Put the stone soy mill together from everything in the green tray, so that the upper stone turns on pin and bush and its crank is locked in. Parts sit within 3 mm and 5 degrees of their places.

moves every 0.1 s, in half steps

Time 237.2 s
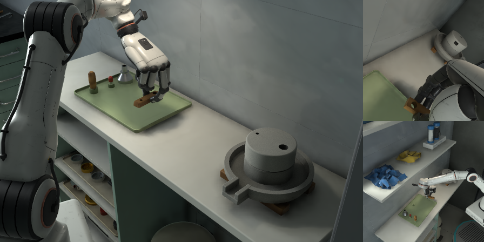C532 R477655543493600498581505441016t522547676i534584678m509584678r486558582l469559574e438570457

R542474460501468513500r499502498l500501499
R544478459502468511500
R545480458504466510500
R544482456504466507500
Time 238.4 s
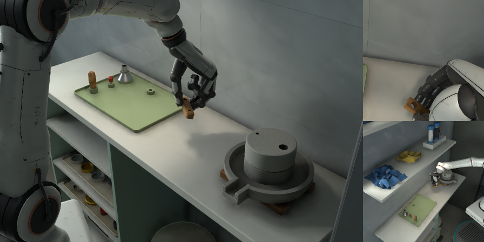C532 R506646515479598494595521521016t522547676i534584678m509584678r486560579l469560572e441549419

R543494455509468495500
R543496455509468492500
R541496456510466490500
R540496455509468489500
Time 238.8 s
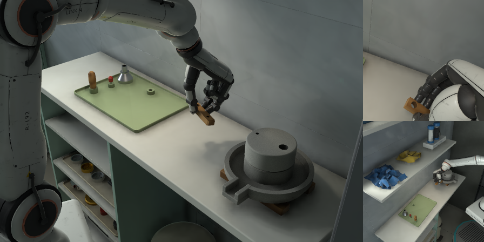C532 R516645506486599496587515546016t522547676i534584678m509584678r486560579l469560572e439546410

R541498453507470488500
R540500455506470486500
R538498456506474486500
R535500459505482487500
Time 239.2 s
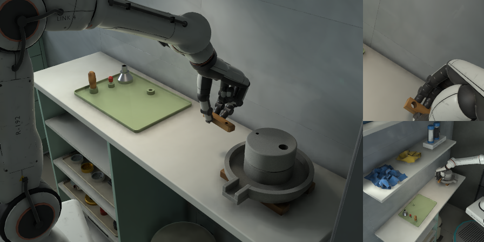C532 R525645497496600498575504566016t522547676i534584678m509584678r486560579l469560572e437545404

R534500463503488492500
R526500470502494496500
R518500481
R509500489
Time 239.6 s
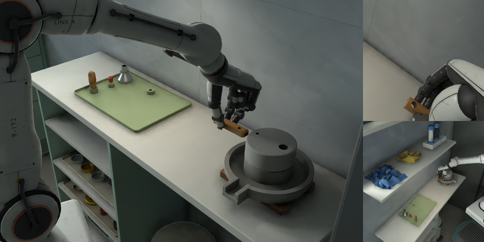C532 R531646491500600500572500570016t522547676i534584678m509584678r486560579l469560572e436545402

hold
hold
hold
R497496497
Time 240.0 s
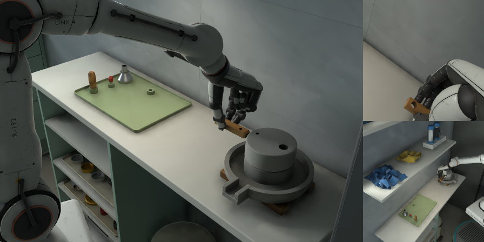C532 R532646490500600500572500570016t522547676i534584678m509584678r486560579l469560572e437545402

R497494494
R497492494
R497492494
R499492493
